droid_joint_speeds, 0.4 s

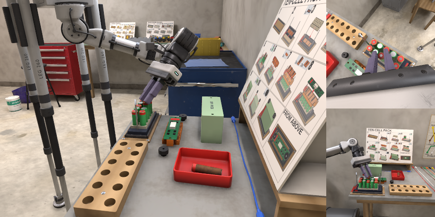R joints -65 69 75 98 70 86 62, 727 4 97, -5 -70 -71, -100 7 0, 17. Torso joints 666. Camera 1273 -373 327, -72 59 -37, 64 77 -3

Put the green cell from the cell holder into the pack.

[-0.01, -0.04, 0.04, -0.01, 0.04, -0.02, 0.04, 0.88, 0.000]
